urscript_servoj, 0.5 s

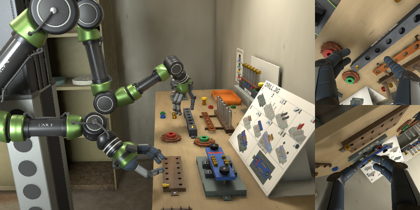R joints -11 -52 136 -38 -50 -28, 334 -210 86, 85 27 -46, -1 87 49, 22, tips 0 -20 145, 12 18 146, -12 20 146. L joints 5 -1 121 -21 -86 -151, 481 298 101, 0 0 -100, 77 64 0, 78, tips 0 48 146, 12 -47 147, -12 -47 147. Torso joints 666. Base. Camera 321 -1038 531, 2 96 -29, 100 -3 -4
servoj([-0.1928, -0.9047, 2.3676, -0.6711, -0.8688, -0.4852]) # right
rq_move(211) # right
set_thumb([0.000, -0.020, 0.145]) # right
set_index([0.012, 0.018, 0.146]) # right
set_middle([-0.012, 0.020, 0.146]) # right
servoj([0.0907, -0.0130, 2.1172, -0.3721, -1.5005, -2.6269]) # left
rq_move(97) # left
set_thumb([0.000, 0.048, 0.146]) # left
set_index([0.012, -0.047, 0.147]) # left
set_middle([-0.012, -0.047, 0.147]) # left
set_torso([0.666])
set_base([0.000, 0.000, 0.0000])

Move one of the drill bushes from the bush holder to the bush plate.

servoj([-0.8589, -0.8110, 2.0886, -1.0748, -1.4117, 0.5998]) # right
rq_move(225) # right
set_thumb([0.000, -0.017, 0.145]) # right
set_index([0.012, 0.016, 0.146]) # right
set_middle([-0.012, 0.017, 0.146]) # right
servoj([0.0920, -0.0136, 2.1175, -0.3713, -1.4996, -2.6277]) # left
rq_move(96) # left
set_base([0.000, 0.000, -0.0003])
